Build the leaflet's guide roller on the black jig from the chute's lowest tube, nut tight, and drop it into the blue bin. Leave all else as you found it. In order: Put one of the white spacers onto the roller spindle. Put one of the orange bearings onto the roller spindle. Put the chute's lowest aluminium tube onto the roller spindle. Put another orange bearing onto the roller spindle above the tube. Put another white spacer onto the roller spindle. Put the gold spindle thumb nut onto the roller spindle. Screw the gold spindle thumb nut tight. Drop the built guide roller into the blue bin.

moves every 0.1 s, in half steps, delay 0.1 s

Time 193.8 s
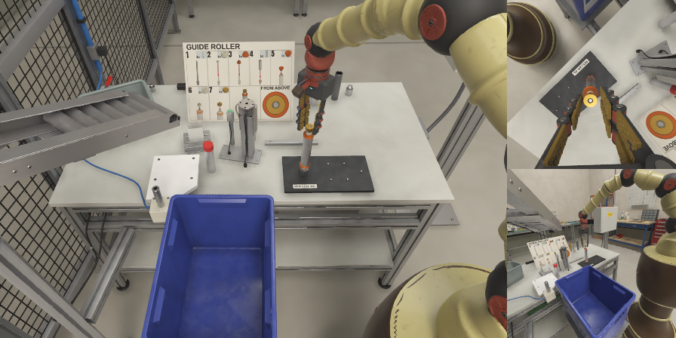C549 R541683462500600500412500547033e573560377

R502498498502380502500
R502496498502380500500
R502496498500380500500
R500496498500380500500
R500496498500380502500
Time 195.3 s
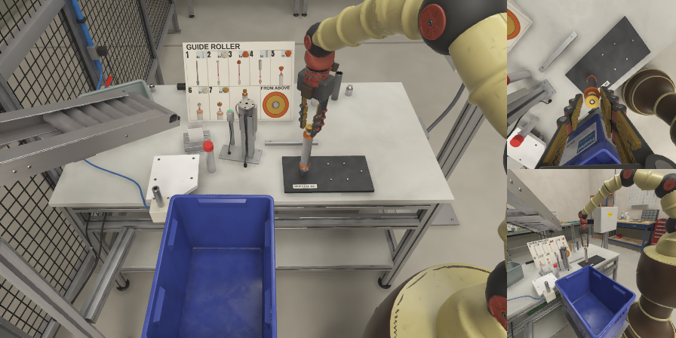C549 R541683462500600500588500452032e573560377

R502496498500396502500
R502496498500474500500
R500496498500558500500
R500496498500608500500
R502496498500620500500
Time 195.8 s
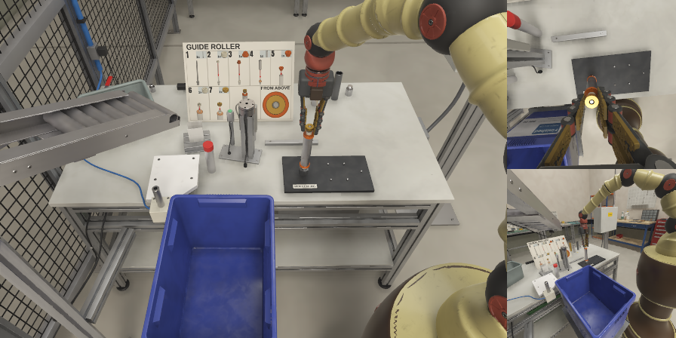C549 R541683462500600500597500475024e573560377

R502496498500620498500
R500496498500620498500
R500496498498620498500
R500496498498620500500
R502496498498620500500
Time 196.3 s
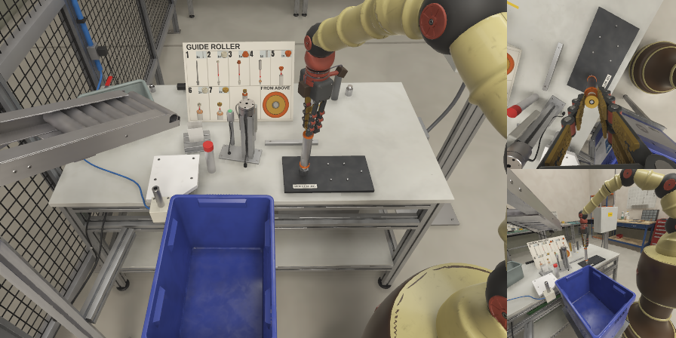C549 R541683462500600500526500404023e573560377

R502496498500620500500
R500496498498620498500
R500496498498620498500
R500496498498620500500
R502496498500620500500
